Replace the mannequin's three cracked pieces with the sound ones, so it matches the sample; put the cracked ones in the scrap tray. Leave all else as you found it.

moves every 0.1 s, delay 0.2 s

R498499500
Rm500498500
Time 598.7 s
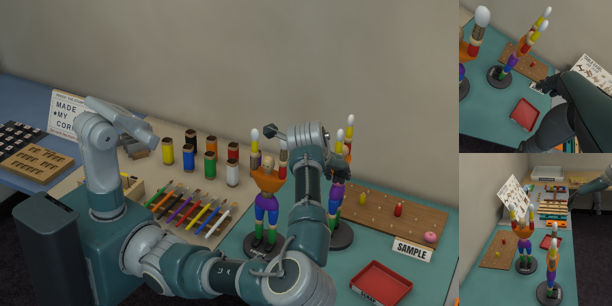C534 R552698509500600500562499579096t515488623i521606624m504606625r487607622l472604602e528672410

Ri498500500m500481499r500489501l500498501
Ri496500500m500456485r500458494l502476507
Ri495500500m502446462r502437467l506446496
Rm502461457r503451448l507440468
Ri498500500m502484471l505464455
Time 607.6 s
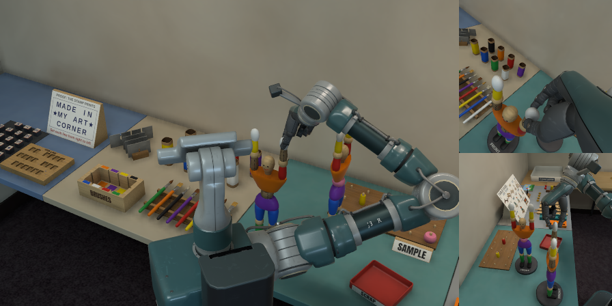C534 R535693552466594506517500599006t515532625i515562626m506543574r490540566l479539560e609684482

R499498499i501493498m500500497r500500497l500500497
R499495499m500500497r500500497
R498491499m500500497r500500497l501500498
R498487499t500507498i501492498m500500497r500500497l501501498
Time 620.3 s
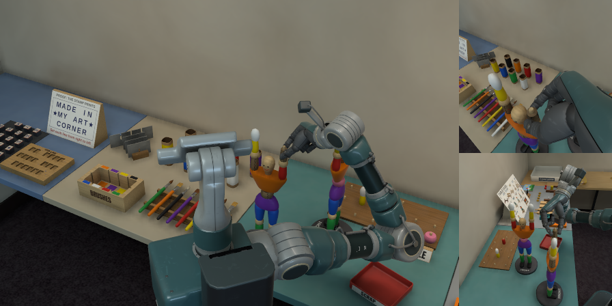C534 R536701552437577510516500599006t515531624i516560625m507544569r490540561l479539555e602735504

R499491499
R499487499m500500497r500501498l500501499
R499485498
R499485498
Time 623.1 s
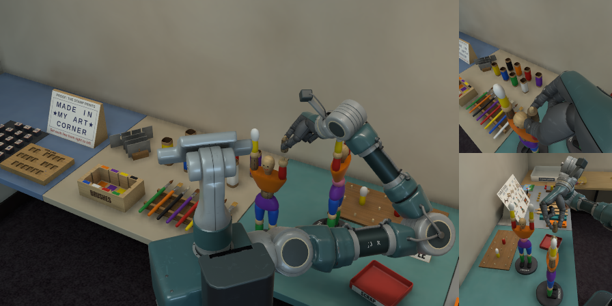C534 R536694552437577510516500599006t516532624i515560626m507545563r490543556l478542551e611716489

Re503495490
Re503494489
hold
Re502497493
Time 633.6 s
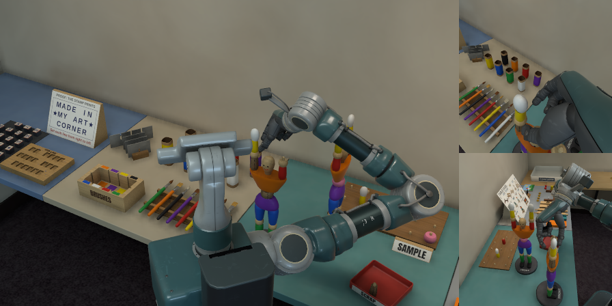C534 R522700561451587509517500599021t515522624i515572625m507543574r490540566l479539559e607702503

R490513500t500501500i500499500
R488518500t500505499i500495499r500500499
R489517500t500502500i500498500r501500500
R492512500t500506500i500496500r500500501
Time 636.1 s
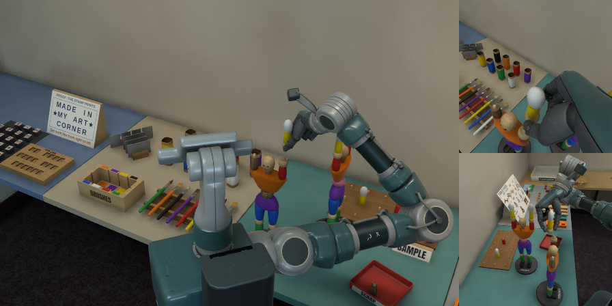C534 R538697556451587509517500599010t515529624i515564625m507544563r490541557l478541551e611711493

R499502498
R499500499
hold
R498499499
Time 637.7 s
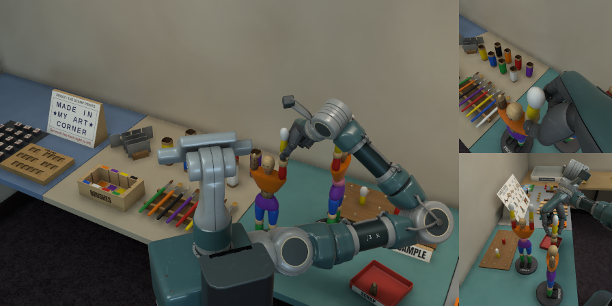C534 R536701552452587506517502598011t515529624i515564625m507545562r490542556l478542551e611712493

hold
R499503499
R499506499t501506499i501494499r500501500
R500505499t500502500i500498500
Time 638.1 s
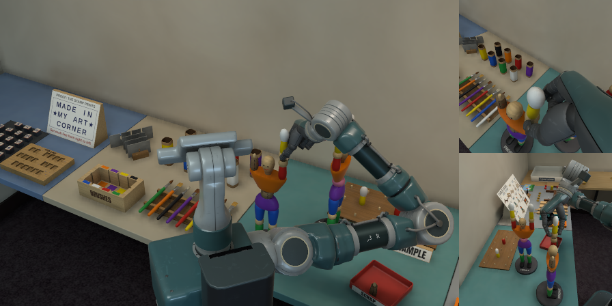C534 R536702552452587506517502598011t515529624i515564625m507545562r490542556l478542551e611712493

R500502499t500499500i500501500r500499500
Rt500499500r500499500
Rt500498500i500502500
Rt500498500i500502500
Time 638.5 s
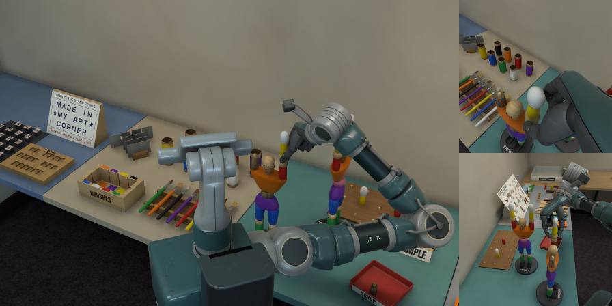C534 R536704552452587506517502598012t515528624i515565626m507545562r490542556l478542551e611713492

Rt500495500i500506500m500499502r500500501l500499501
Rt500495500i500506500m500499505r500498503l501497503
Rm500499506r500499506l500499504
Rm499500506r500499504l500499503
Rm499500506l501499505
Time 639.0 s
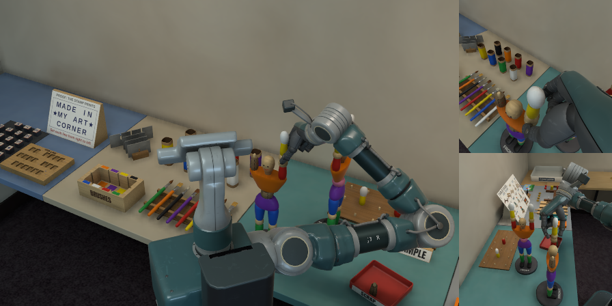C534 R536704552452587506517502598018t515524624i515569626m507545564r490542557l478541551e611713492

Rm500499505r500500502l501499504
Rm500500502r500500502l501500504
Rm500500502r500500502l500500502
Rr500500502
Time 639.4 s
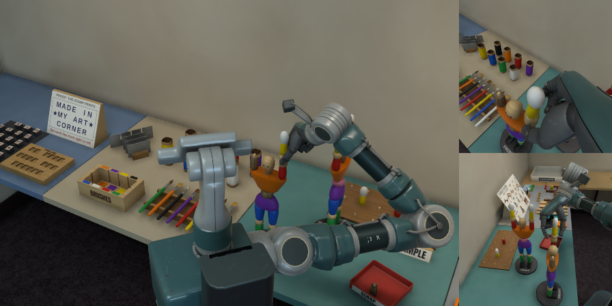C534 R536704552452587506517502598022t515521624i515573626m506544573r490540562l479539557e611713492

Rr500500502
Rr500500502
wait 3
R499500500
hold
hold
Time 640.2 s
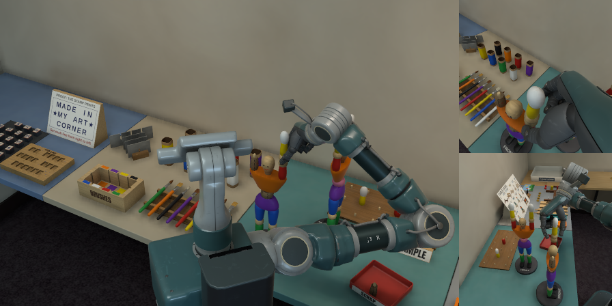C534 R536704552452587506517502598022t515521624i515573626m506543574r490540566l479539559e611713492

hold
R500496498
R503492498
R506486498
R509482498t500501500i500499500
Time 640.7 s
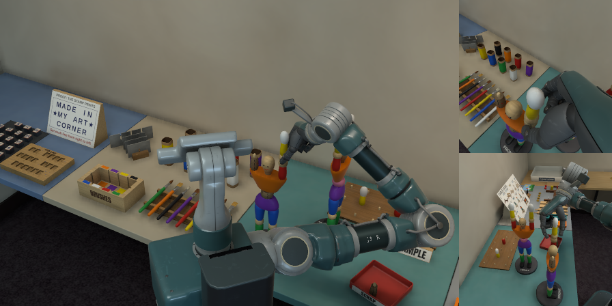C534 R536704552452587506517502598022t515521624i515573626m506543574r490540566l479539559e611713492

R512473497
R512466497
R504459497500500499500
R492458498499501496500
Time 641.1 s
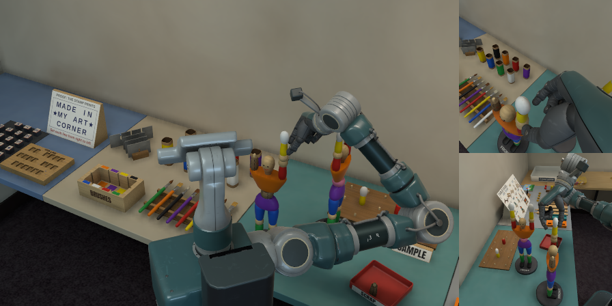C534 R541694552451587506517502598021t515522624i515572626m506543574r490540566l479539559e611711494

R477463502499503492500
R466473508498504489500
R459490515497505487500e473455531
R457506520497505485500
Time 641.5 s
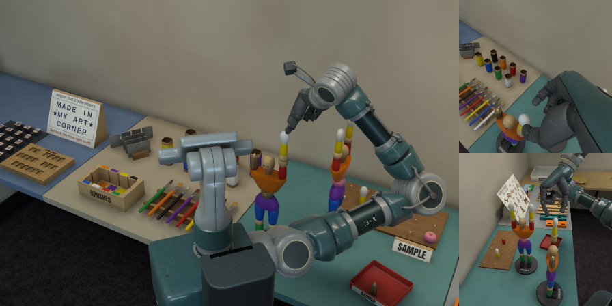C534 R538680551456590506519502598021t515522624i515572626m506543574r490540566l479539559e606697502

R462523520497505484500e474469522
R471534516497505484500e480472511
R481543509498505485500e486480505
R489547504498505487500e490487504
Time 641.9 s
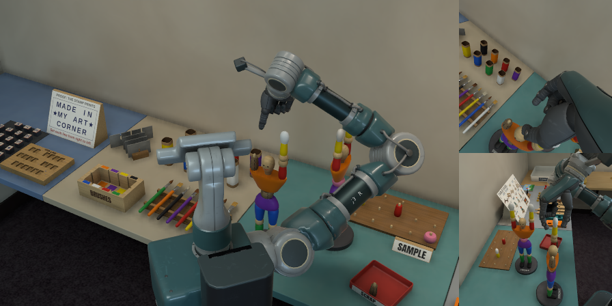C534 R521684560479598504527502596021t515522624i515572626m506543574r490540566l479539559e594679514

R494543501498504491500e494497505
R496535500499502494500e498503506
R498520499
R499507498
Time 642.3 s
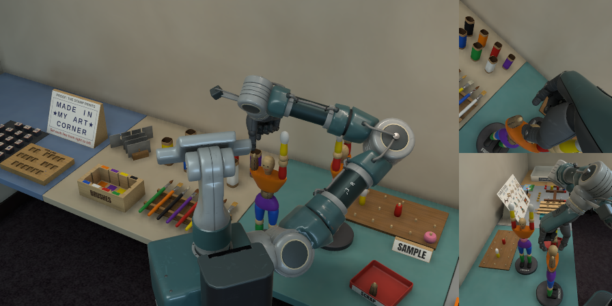C534 R517702562495600501533500594021t515522624i515572626m506543574r490540566l479539559e589673516

hold
hold
R497508499
R496517499t500502500i500497500
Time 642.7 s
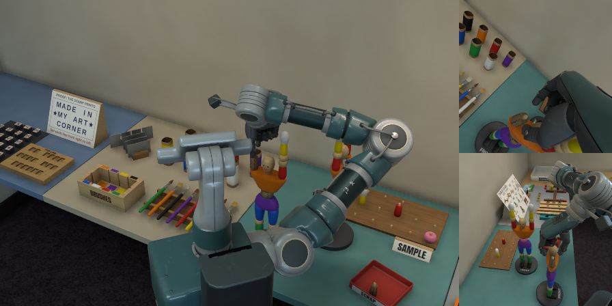C534 R517705562497600502533499594021t515522624i515572626m506543574r490540566l479539559e589674517

R497522499t500504499i500495499m500500499r500500499
R498519499500500500500t500502500i500497500m500501500r500501500
R499514498t500504500i500495500m500500501r500500501
R499508499m500500501r500500501
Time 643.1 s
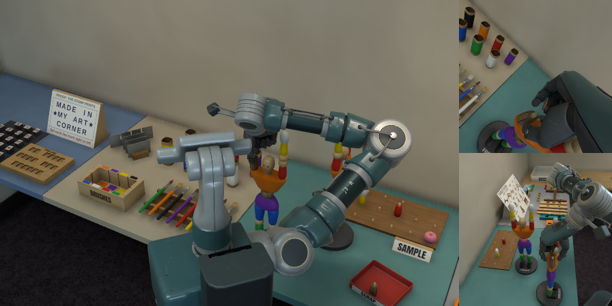C534 R516712563497600502533499594016t515525624i515569625m506543574r490540566l479539559e589675518

Rt500504500i500495500
Rt500504500i500495500
Rt500504500
Rt499500500
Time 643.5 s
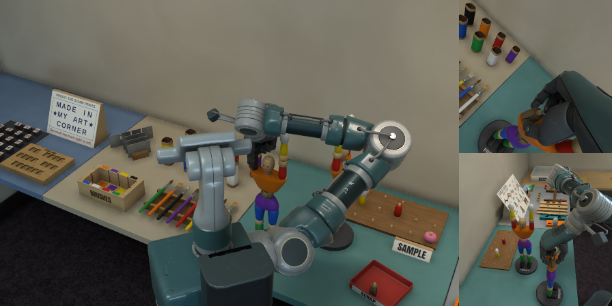C534 R516715563497600501533500594010t515529624i516564626m506544575r490540566l479539559e590676519

R499499498t500504499i500494498m500500499r500500499l500500499
R499497498t501508498i501491497m500500497r500500497l501500497
R499493498
R499488499t501510498i501492498m500500497r500500497l501501497
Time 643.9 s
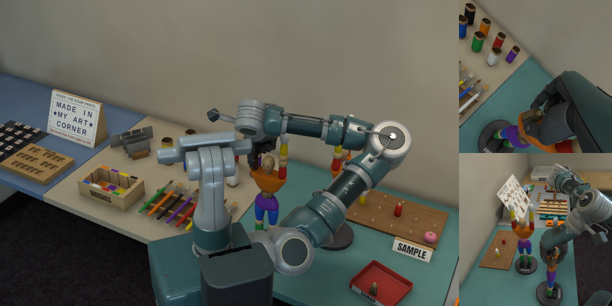C534 R516715563497600501533500594009t515529624i515561625m506544574r490540566l478539559e590676518

R499485499m500500497r500500497l501501497
R496481495m500500497r500500497e498496500
R492479488500499500500m500500497r500500497l500500498
R485482475500496500500
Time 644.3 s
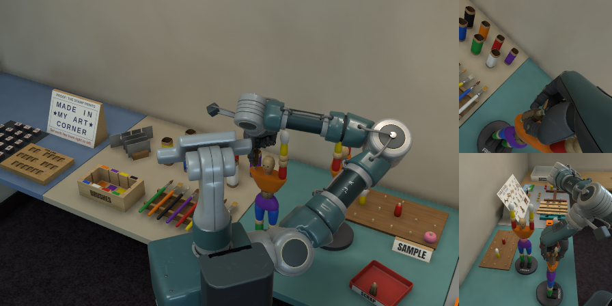C534 R516710562497600501533500594008t515530624i515562626m506544570r490540562l479540555e589674518

R481485462500493500500m500500497r500501497l500500498
R491489454500491500500e506489483
R507493454500489500500m500500497l500501499
R526498458500487500500m500500497r499501498l500501499
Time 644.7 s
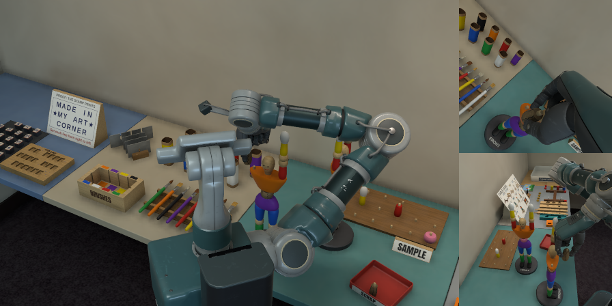C534 R510703551497600501527500596008t515530625i515562626m507544567r490541558l479540553e587669517

R540504464500484500500i502490497l500501499
R547512471500482500500
R549518477499481499500i501491498m500501499r500502499l500501500
R548523483499480499500i501492498
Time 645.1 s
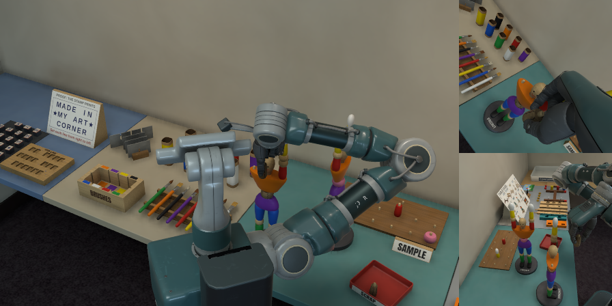C534 R522703535496600502507498600007t515531624i516561626m507544564r490542556l478541551e598678507

R548527487500480499500t501508498r500501500e515600466
R548531490500481499500t500506498i501494498m500500502r500500501l501500501e503597462
R547532491500482499500t500504499i500495499m500499503r500499502l501499502e495585454
R545533493500484499500t500503499i500496499m500499504r500499503l501499503e491570445
